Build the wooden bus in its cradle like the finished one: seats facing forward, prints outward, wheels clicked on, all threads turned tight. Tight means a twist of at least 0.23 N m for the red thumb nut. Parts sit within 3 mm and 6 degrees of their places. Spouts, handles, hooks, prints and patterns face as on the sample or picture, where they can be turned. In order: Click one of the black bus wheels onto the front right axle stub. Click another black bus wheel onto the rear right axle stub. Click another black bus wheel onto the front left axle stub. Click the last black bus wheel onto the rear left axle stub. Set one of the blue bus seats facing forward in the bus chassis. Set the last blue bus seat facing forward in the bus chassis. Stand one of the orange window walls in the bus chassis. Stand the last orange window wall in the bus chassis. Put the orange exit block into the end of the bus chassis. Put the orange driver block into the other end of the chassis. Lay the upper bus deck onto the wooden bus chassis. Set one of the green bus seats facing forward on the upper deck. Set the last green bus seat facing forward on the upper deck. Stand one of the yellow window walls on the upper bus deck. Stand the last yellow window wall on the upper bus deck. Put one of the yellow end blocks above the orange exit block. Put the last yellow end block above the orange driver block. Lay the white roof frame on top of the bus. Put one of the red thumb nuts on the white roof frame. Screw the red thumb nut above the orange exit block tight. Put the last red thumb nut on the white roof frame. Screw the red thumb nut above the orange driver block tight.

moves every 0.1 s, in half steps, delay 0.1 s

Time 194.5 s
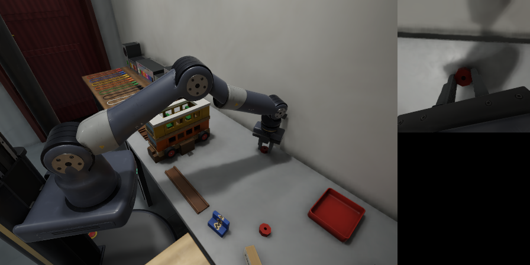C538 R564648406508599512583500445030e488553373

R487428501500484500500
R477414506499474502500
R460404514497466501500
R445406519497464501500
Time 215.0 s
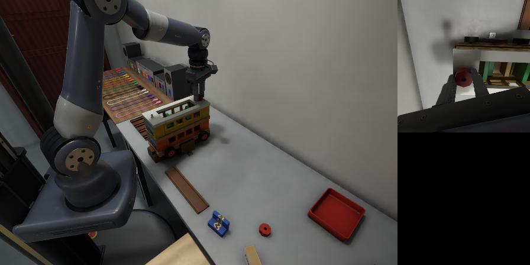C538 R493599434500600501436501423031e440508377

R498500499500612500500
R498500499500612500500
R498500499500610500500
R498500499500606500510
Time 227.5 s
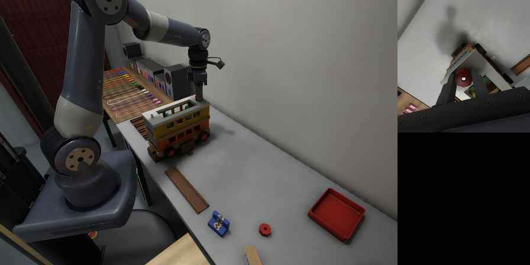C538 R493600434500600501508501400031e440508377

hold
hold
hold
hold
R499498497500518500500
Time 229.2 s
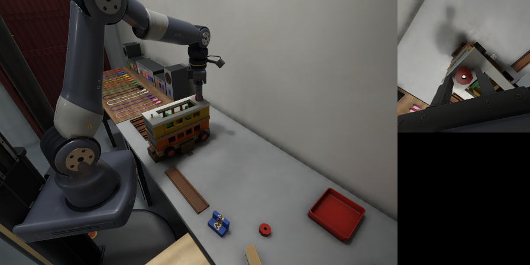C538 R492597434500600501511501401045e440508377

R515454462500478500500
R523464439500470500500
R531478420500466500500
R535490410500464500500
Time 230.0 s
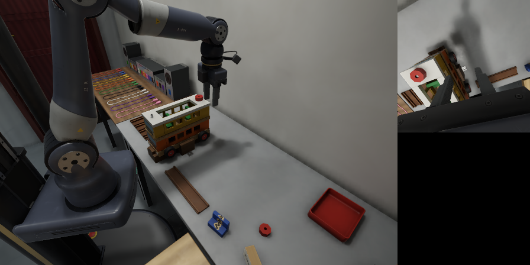C538 R505589406500600502554502416045e438503363

R536516411498464499500
R535520413498464499500
R534522415500464500500
R533522416500462500500
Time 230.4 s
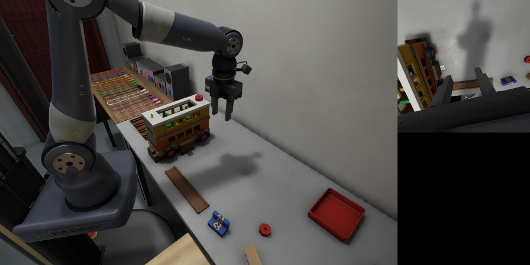C538 R512593387500600501574501433045e440503358

R534526415498462499500
R534528415498464499500
R535530418500464500500
R533532416500462500500
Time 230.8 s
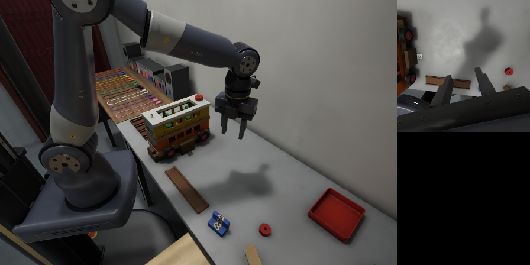C538 R520599369500600501590501456045e445504353

R533534416499462497500
R534536419499464497500
R532538421498464499500
R532542421500462500500
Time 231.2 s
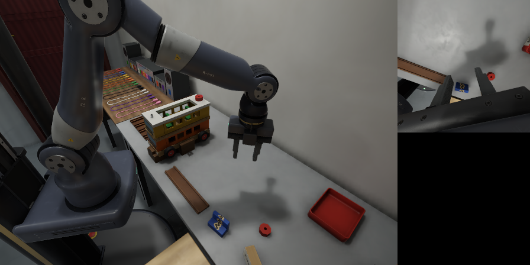C538 R528607351501600501598500482045e453507347

R531544423500464500500
R530548424498464499500
R528550428498464499500
R526556434499464497500
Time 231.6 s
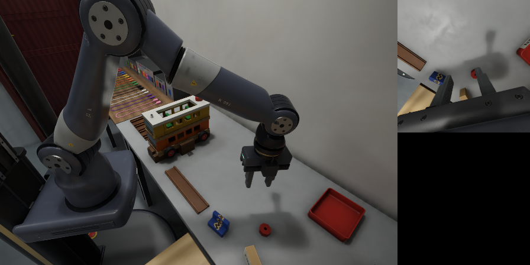C538 R535617335500600501600500510045e463514341

R524562437501464498500
R520568447500464500500
R517572456498466499500
R509560475498474499500
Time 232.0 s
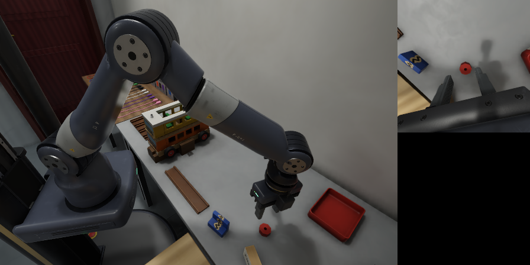C538 R541631322500600501593499536045e472522333

R502544489500482500500
R499522497501490498500
R500506500499496497500
hold
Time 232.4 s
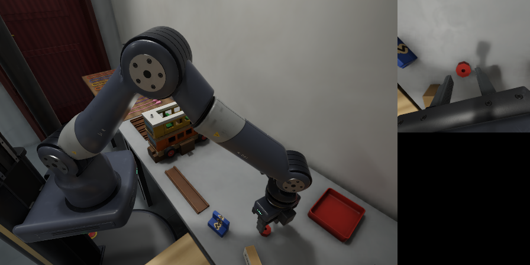C538 R542640319501600501588499547045e477528331

R497498501
R497500501
R497516501
R496532499
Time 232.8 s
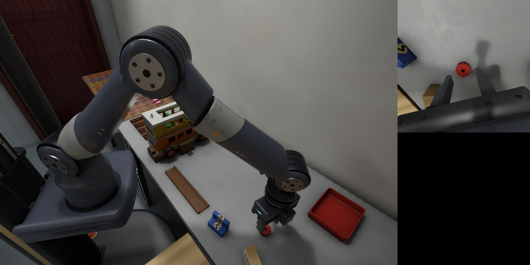C538 R541641320501600501588499547045e478529331

R496540499499500502500
R497536501
R500522500
hold
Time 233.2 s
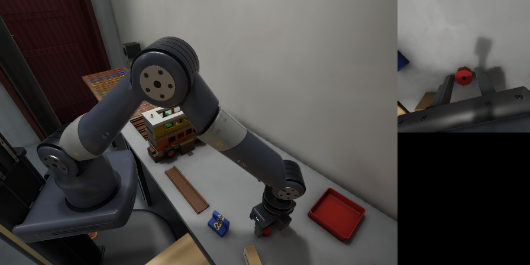C538 R541648320500600500588500547045e481533331

hold
R497498501501500498476
hold
R498498499500500500500
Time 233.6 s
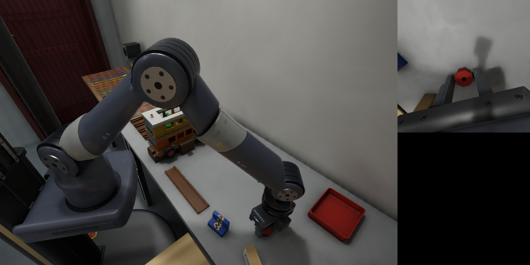C538 R541649320501600501588499547035e481533330

hold
R500498500
hold
hold
R497498501
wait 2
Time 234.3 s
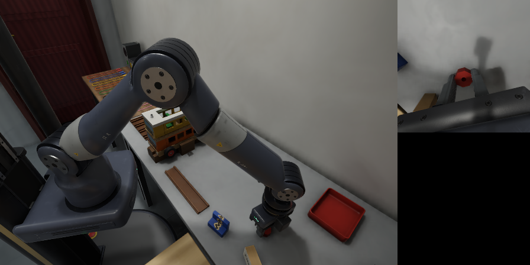C538 R541648320501600501588499547030e481533331

hold
hold
R499500502
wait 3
R498478499500498500500
R494456501500494500500
R486434510500484500500
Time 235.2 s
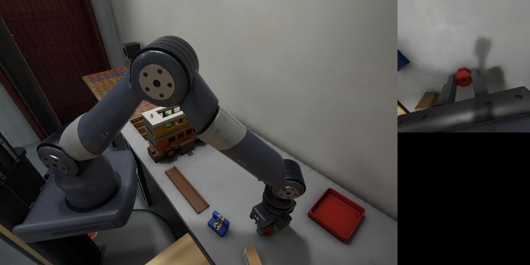C538 R541646320501600501588499548030e480532331

R477420521500472500500
R462414533500466500500
R448416543500464500500
R440422552500462500500
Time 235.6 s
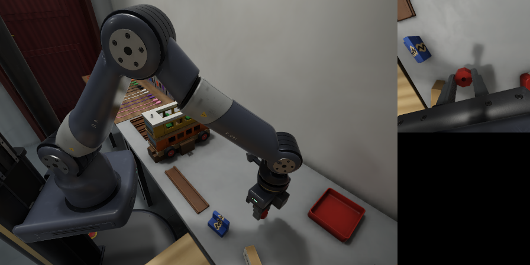C538 R535629325501600500576499565030e471521334

R434430557502462501500
R432436561502462501500
R429440561500462500500
R428446563499462502500
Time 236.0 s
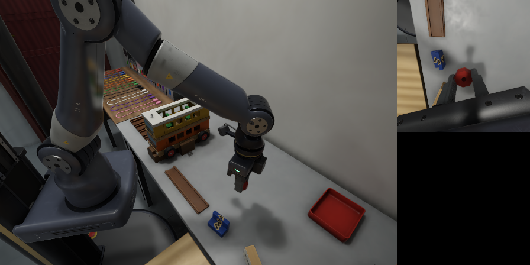C538 R521614338501600501554499584030e454508341

R427450565501462503500
R426452566502462501500
R424456565502462501500
R423458567500462500500
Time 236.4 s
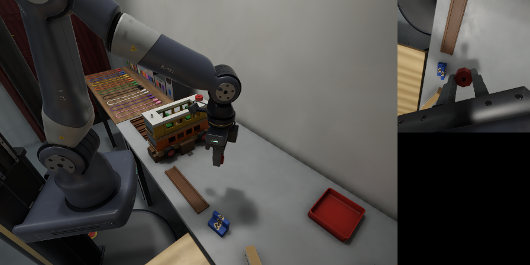C538 R505604352501600500528499596030e436500346

R425460568500462500500
R422462569502462501500
R422466569501464503500
R422468569501464503500
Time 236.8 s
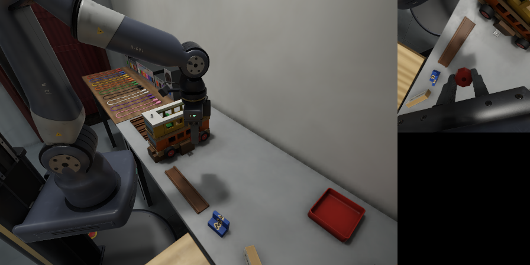C538 R488595367501600500499500600030e419497347

R423472571502462501500
R421476573502462501500
R420480572502462501500
R420484572502462501500
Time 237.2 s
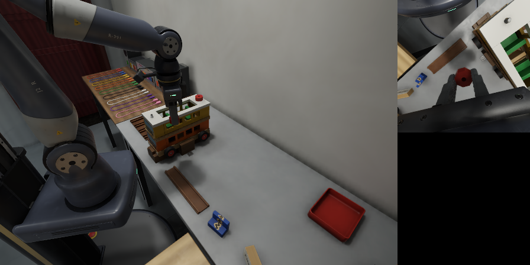C538 R470590382501600500471500596030e406496343

R420492572502462501500
R426506569501464503500
R434518562501468503500
R456528543502476501500
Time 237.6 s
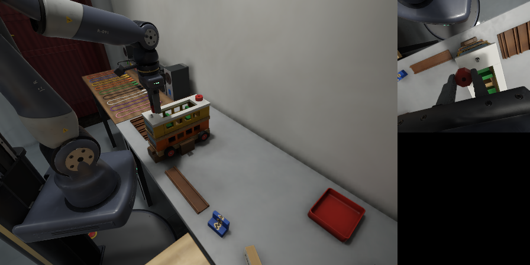C538 R454590397500600500446500584030e404497338

R478532524502482501500
R492522509
hold
hold
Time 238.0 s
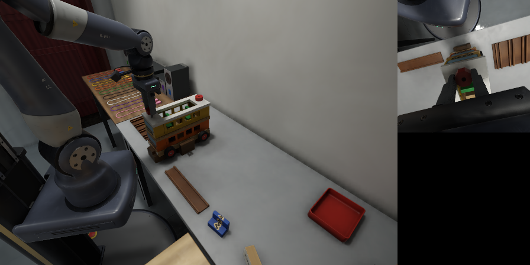C538 R449595401499600500437499578030e407496341

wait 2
R501500498
R503500499
hold
R501500498
hold
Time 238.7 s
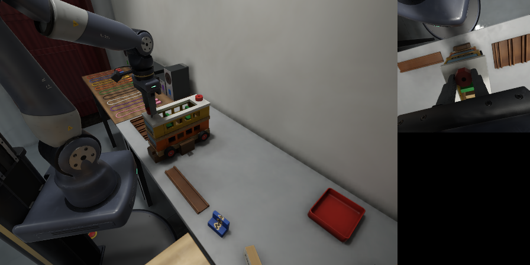C538 R449595401499600501437499578030e407496341

hold
R501504498
R501510498501500498500
R498514499
R498514499
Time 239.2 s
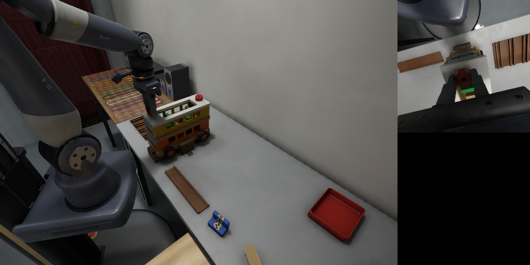C538 R449596401500600501437499578030e407496341

R501512498
R501512498
hold
hold
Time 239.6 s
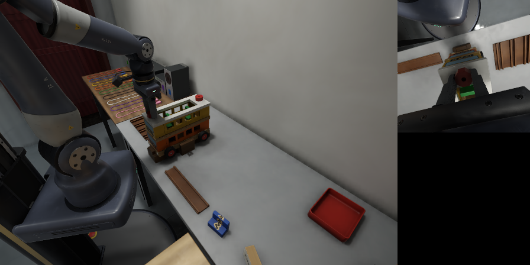C538 R449599401500600501437499578030e408496342

hold
R501504498500530500500
R501502498500564500500
R501502498500590500500
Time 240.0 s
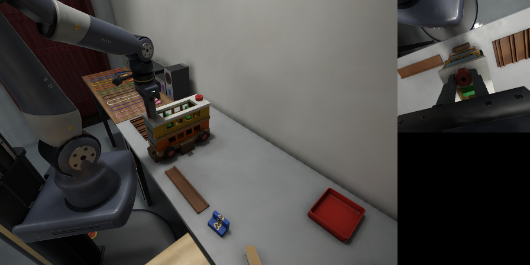C538 R449599401500600501450499586030e408496343

R501502498500606500500
R501502498500612500500
R501502498500612500500
R501502498500612500500
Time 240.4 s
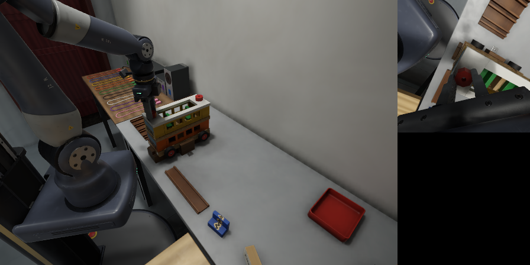C538 R449599401500600501524499597030e408496342

R503502499500614500500
R503502499500612500500
R501502498500612500500
R501502498500614500500
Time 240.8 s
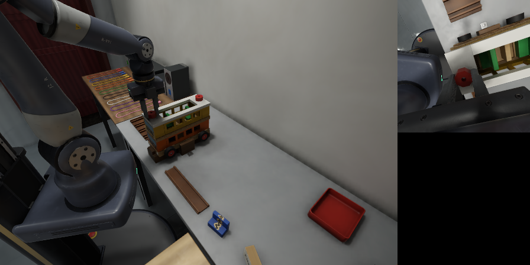C538 R449599401500600501588500547030e408496343

R501502498500614500500
R501502498500614500500
R501502498500614500500
R501502498500614500500
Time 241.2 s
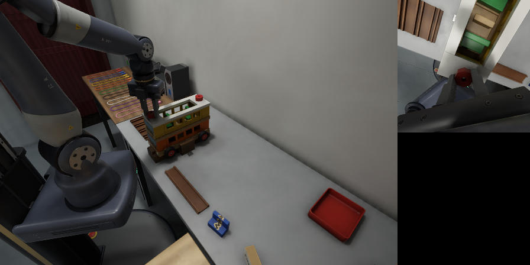C538 R449599401500600501590500456030e408496343

R501502498500612500500
R501502498500614500500
R501502498500612500500
R501502498500612500500
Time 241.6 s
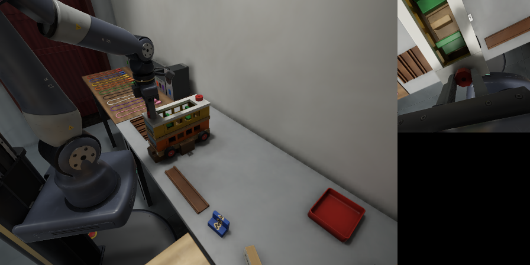C538 R449599401500600501538501407030e408496343

R501502498500612500500
R501502498501614498500
R501502498501614498500
R501502498500614500500
